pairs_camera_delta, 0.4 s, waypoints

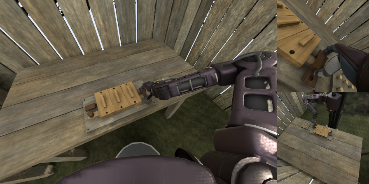R 46 5 572, -5 48 88, -41 -81 42, 54, tips 13 6 104, 20 73 105, 5 72 105, -9 36 47, -18 35 42. Base. Camera 537, 0 -58 -82

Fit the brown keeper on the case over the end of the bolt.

position x=-3 y=+3 z=+13 rotation rx=-6.2 ry=+2.4 rz=-1.8 grip=-14 thumb thumb_x=+0 thumb_y=+11 thumb_z=-1 index index_x=+0 index_y=-4 index_z=+0 middle middle_x=+0 middle_y=-7 middle_z=-1 ring ring_x=+0 ring_y=+0 ring_z=+0 little little_x=+0 little_y=+0 little_z=+0 | base forward=+0 left=+0 turn_left=+0.0
